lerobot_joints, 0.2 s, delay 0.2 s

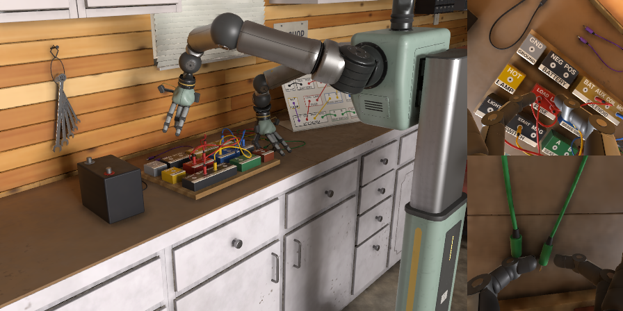R joints 89 -7 -132 41 -64 34 -41, 631 -51 4, -11 -1 -99, -99 -9 11, 20, tips 0 -20 129, 23 103 129, 0 18 130, -23 101 131. L joints 115 39 -125 76 -66 11 -108, 689 357 206, 26 6 -96, 55 -83 10, 25, tips 0 22 145, 23 -102 129, 0 -20 147, -23 -103 129. Torso joints 832. Base. Camera -611 1358 658, 67 -66 -33, -70 -71 -2
{"right_j1.pos": 88.6, "right_j2.pos": -6.9, "right_j3.pos": -131.7, "right_j4.pos": 41.1, "right_j5.pos": -63.6, "right_j6.pos": 33.7, "right_j7.pos": -41.1, "right_grip.pos": 16, "right_thumb_x.pos": 0.0, "right_thumb_y.pos": -19.7, "right_thumb_z.pos": 128.9, "right_index_x.pos": 23.0, "right_index_y.pos": 102.7, "right_index_z.pos": 129.0, "right_middle_x.pos": 0.0, "right_middle_y.pos": 18.3, "right_middle_z.pos": 130.4, "right_ring_x.pos": -23.0, "right_ring_y.pos": 100.7, "right_ring_z.pos": 130.9, "left_j1.pos": 115.0, "left_j2.pos": 38.9, "left_j3.pos": -124.7, "left_j4.pos": 76.3, "left_j5.pos": -65.8, "left_j6.pos": 11.1, "left_j7.pos": -108.0, "left_grip.pos": 20, "left_thumb_x.pos": 0.0, "left_thumb_y.pos": 22.0, "left_thumb_z.pos": 144.9, "left_index_x.pos": 23.0, "left_index_y.pos": -102.2, "left_index_z.pos": 129.2, "left_middle_x.pos": 0.0, "left_middle_y.pos": -20.3, "left_middle_z.pos": 146.8, "left_ring_x.pos": -23.0, "left_ring_y.pos": -102.8, "left_ring_z.pos": 128.8, "t1.pos": 832.4, "forward.pos": 0.0, "left.pos": 0.0, "turn_left.pos": 0.0}

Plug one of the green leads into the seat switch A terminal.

{"right_j1.pos": 87.5, "right_j2.pos": -7.3, "right_j3.pos": -131.1, "right_j4.pos": 39.6, "right_j5.pos": -64.1, "right_j6.pos": 33.2, "right_j7.pos": -42.2, "right_grip.pos": 0, "right_thumb_x.pos": 0.0, "right_thumb_y.pos": -10.5, "right_thumb_z.pos": 124.6, "right_index_x.pos": 23.0, "right_index_y.pos": 95.2, "right_index_z.pos": 135.1, "right_middle_x.pos": 0.0, "right_middle_y.pos": 3.9, "right_middle_z.pos": 123.5, "right_ring_x.pos": -23.0, "right_ring_y.pos": 94.0, "right_ring_z.pos": 136.1, "left_j1.pos": 114.9, "left_j2.pos": 38.8, "left_j3.pos": -124.7, "left_j4.pos": 76.2, "left_j5.pos": -65.7, "left_j6.pos": 11.1, "left_j7.pos": -108.0, "left_grip.pos": 19, "left_thumb_x.pos": 0.0, "left_thumb_y.pos": 22.1, "left_thumb_z.pos": 145.1, "left_index_x.pos": 23.0, "left_index_y.pos": -102.3, "left_index_z.pos": 129.1, "left_middle_x.pos": 0.0, "left_middle_y.pos": -20.3, "left_middle_z.pos": 146.9, "left_ring_x.pos": -23.0, "left_ring_y.pos": -103.3, "left_ring_z.pos": 128.3, "t1.pos": 833.1, "forward.pos": 0.0, "left.pos": 0.1, "turn_left.pos": 0.0}
